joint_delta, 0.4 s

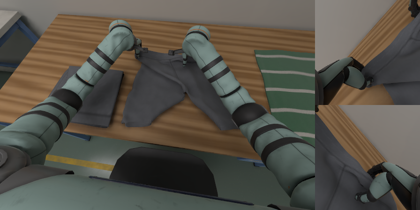R joints 57 12 -29 80 41 -102 73, 619 -44 834, 0 0 -100, 100 0 0, 50, tips 13 8 104, 18 71 105, 3 71 106. L joints 49 31 -25 91 53 -98 66, 616 177 837, -1 0 -100, -100 0 1, 0, tips 13 -36 102, 15 -50 105, 3 -48 104. Torso joints 203. Base. Head 8 55. Camera 152 11 1301, 41 8 -91, 14 -99 -2

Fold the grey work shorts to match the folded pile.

R508515543548553432485504t500498500i500502500m500502500 L501499499499499500500500t504476487i502519491m501507496 B500500500
